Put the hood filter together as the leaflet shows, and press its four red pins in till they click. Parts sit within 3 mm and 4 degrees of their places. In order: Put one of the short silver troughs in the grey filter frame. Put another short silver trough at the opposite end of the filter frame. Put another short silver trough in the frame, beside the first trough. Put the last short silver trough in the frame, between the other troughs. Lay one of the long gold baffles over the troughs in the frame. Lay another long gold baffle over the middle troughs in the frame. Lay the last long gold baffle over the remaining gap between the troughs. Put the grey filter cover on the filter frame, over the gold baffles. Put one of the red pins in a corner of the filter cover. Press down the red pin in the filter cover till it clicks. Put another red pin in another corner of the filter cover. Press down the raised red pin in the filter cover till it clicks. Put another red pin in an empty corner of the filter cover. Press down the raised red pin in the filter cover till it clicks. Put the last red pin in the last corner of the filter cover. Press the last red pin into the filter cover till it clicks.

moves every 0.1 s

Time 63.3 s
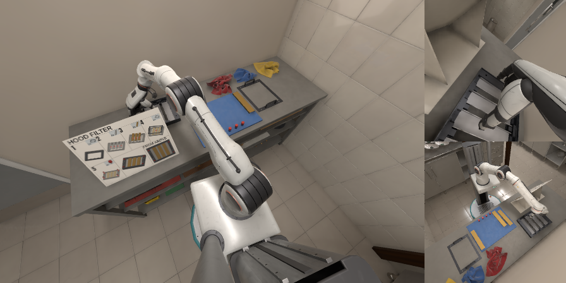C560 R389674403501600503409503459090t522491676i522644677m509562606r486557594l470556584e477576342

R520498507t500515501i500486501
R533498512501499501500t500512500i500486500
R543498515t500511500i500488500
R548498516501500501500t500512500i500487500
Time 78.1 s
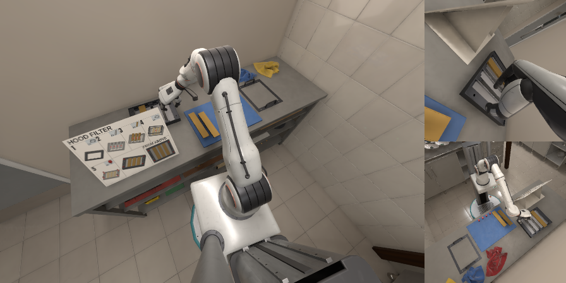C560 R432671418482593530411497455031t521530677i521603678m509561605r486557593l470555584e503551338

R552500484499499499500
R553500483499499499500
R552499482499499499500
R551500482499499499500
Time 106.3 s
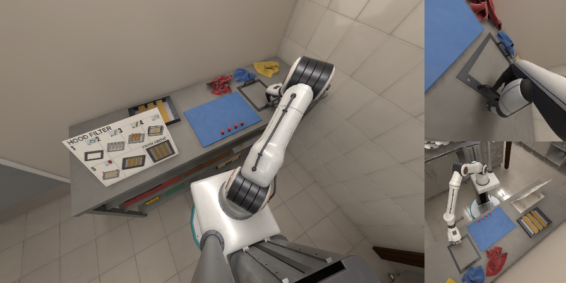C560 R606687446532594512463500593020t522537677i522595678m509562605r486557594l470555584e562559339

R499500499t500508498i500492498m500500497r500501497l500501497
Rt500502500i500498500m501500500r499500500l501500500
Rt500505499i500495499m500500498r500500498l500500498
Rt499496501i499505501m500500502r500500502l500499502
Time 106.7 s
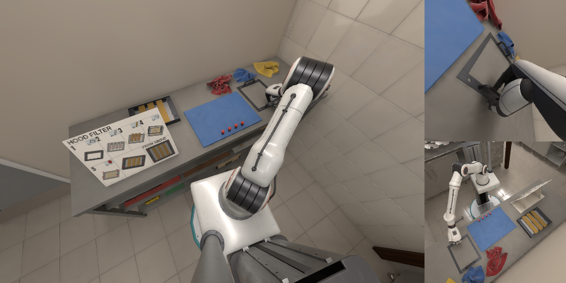C560 R606687446532594512463500593013t522542676i522591677m509562603r486557592l470556583e562560340

Rt500499501i499501501
Rt500501501i500500501
Rt500504500i500496500
Rt500505500i500495500
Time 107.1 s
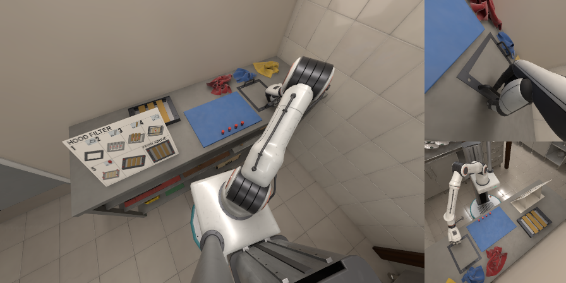C560 R606687446532594512463500593012t522543676i522591678m509561605r486557594l470555585e562560340

Rt500504500i500496500
Rt500503500i500496500
Rt500503500i501495500
Rt500503500
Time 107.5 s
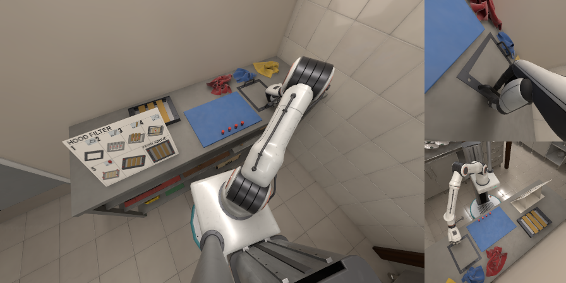C560 R606687446532594512463500593005t522547676i522586678m509562605r486557594l470555585e562560340

Rt499504500i500495500
Rt500504500i500495500
Rt500504500i500495500
Rt500504500i501495500
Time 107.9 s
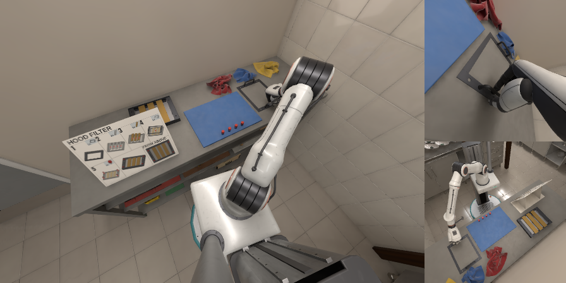C560 R606687446532594512463500593000t521552676i523579678m509562605r486557594l470555585e562560340

Rt500504500i501495500
Rt500504500i501495500
Rt500504500i500497500
Rt500504500i500499500
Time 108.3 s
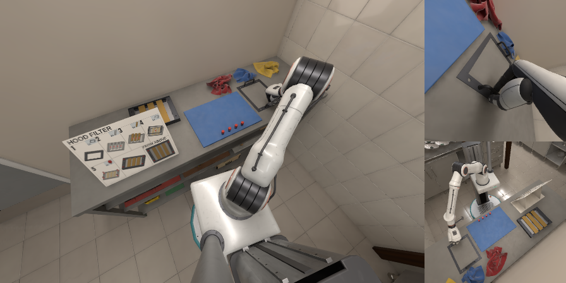C560 R606687446532594512463500593000t522556677i523576679m509562605r486557594l470555585e562560340

Rt500503499i501495498r500500499l501501499
Rt501506497i502490496m500500496r500500496l501501497
Rt501513496i502486495l501501496
R500498498t501513496i502487496m500500495r500500496l501501496
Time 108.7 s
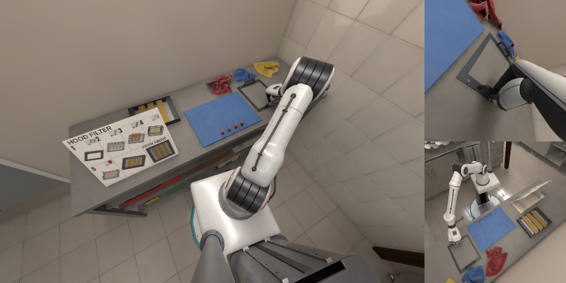C560 R606687446532594512463500593000t522557676i524573678m509562602r486557591l470556582e562560340

R500494497m500500495r500500496l501501496
R501489495t501510497r500500496
R503481492t501511496i502486495m500500496r500501496l500501497
R505472488t501512496m500500496r500501496l500501497
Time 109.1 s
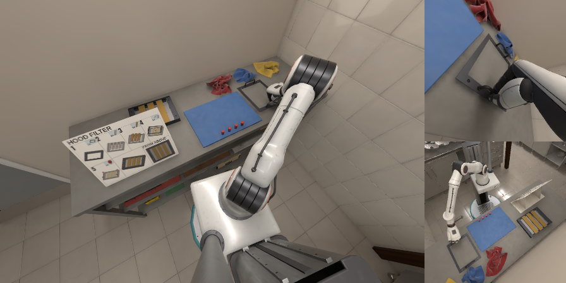C560 R606684444532594512463500593000t521557677i524573678m509562596r486557586l470557577e562557337

R507461486t501513496i502486495m500500496r500501496l500501497
R507455485m500500496r499501496l500501497
R506451487m500501496l500501497
R504450490r499502498
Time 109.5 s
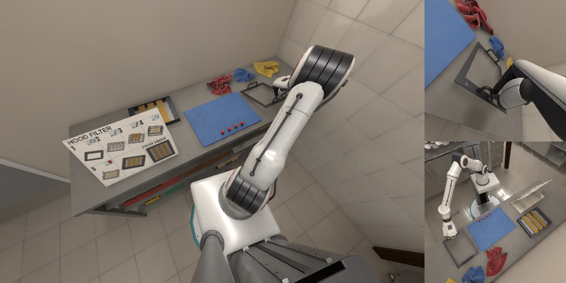C560 R609665439532594513463499593000t521557677i524573678m509562591r486559581l469559573e559547328

R502448494m500502498
R500447498r500502499
R498448503
R495450508
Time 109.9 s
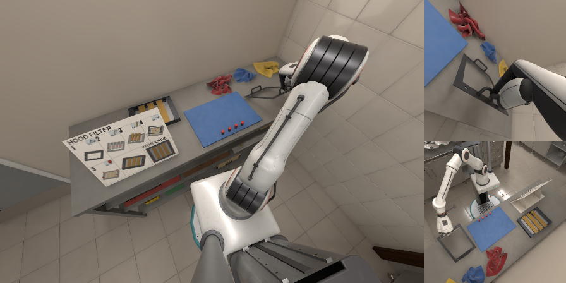C560 R610646439532594513463499593000t521557677i524573678m509564589r486560580l469559572e555540322

R490454516
R486461524499500500500
R483473531
R482485534
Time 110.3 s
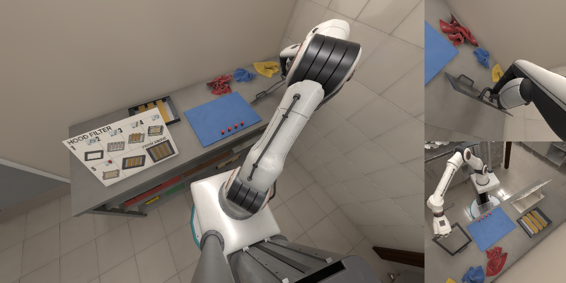C560 R604627449531594512463500593000t521557677i524573678m509564589r486561580l469559572e552541324

R483492530
R486494523
R491496514
R495497508
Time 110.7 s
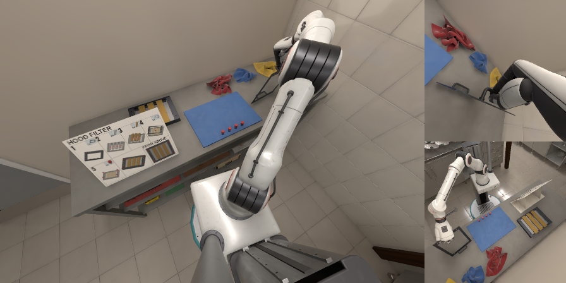C560 R599625460531594512463501593000t521557677i524573678m509564589r486561580l469559572e552545331

R498498503
hold
hold
hold
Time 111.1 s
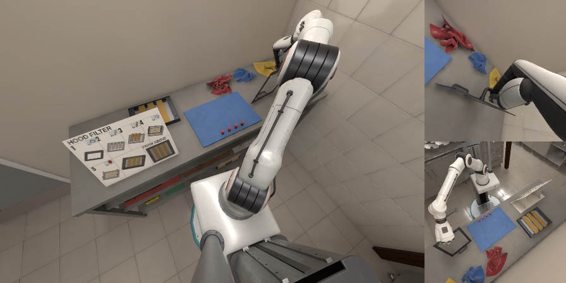C560 R598624461531594512463500593000t521557677i524573678m509564589r486561580l469559572e552546332

R499496498
R499492498
R497486498
R494480497
